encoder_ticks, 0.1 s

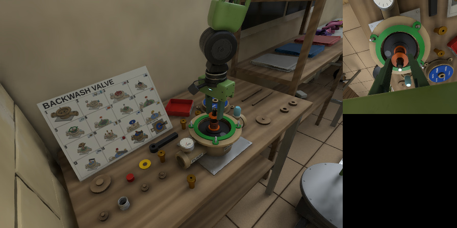R joints -4 53 111 0 15 -35, 805 48 144, 0 0 -100, 61 -79 0, 39. Torso joints 861. Base. Camera 911 567 529, 7 -82 -57, -99 -1 -11
2006,2653,3316,2052,2223,1655,39,861,0,0,2048

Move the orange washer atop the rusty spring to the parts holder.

2005,2622,3316,2051,2255,1657,33,861,0,0,2048
